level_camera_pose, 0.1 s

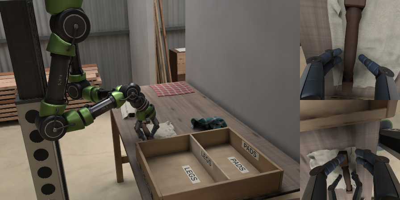R -40 610 1162, 0 100 4, -97 1 -22, 26, tips 0 -22 145, 12 21 147, -12 21 146. L -43 660 1299, -1 100 0, 97 1 22, 41, tips 0 30 145, 12 -29 147, -12 -28 147. Base. Camera 685, -2 35 94, 100 4 0
R490653540500600504403501478026t500500500i500500500m500500500 L489665575499600500597501522041t500500500i500500500m500500500 B500500500

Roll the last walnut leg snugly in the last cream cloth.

L489665575499600500597501522031t500496500i500505500m500505500
